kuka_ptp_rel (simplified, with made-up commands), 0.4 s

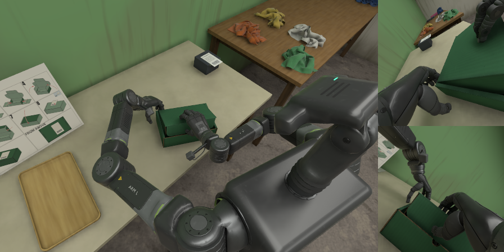R joints 59 20 -92 119 -24 -97 88, 466 5 900, 66 2 -75, 75 3 66, 44, tips 16 15 124, 21 75 126, 4 74 125, -13 70 122, -28 71 109. L joints 68 23 -63 56 96 -60 -42, 608 81 836, -7 -16 -98, -46 88 -11, 62, tips 15 -8 124, 21 -86 125, 4 -86 125, -12 -86 122, -28 -89 109. Torso joints 271. Base. Camera -15 330 1644, 49 -36 -79, -48 -87 10

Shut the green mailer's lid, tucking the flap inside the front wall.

R: PTP_REL {A1 0.87, A2 -0.90, A3 7.56, A4 2.13, A5 15.80, A6 -2.13, A7 -5.33}
R: GRIP(40.3)
L: PTP_REL {A1 -0.10, A2 0.05, A3 -0.01, A4 0.09, A5 -0.02, A6 0.07, A7 0.00}
L: GRIP(62.5)
